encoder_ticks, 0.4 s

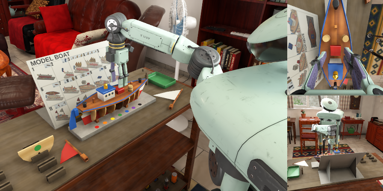R joints 22 114 -84 68 -69 104 116, 794 152 182, 0 0 -100, -91 -41 0, 51. Torso joints 561. Base. Camera -100 396 653, 80 -33 -51, -37 -93 2
2299,3345,1092,2818,1258,3228,3363,51,561,0,0,2048

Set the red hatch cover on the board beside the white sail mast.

2312,3329,1086,2850,1251,3206,3374,51,561,0,0,2048
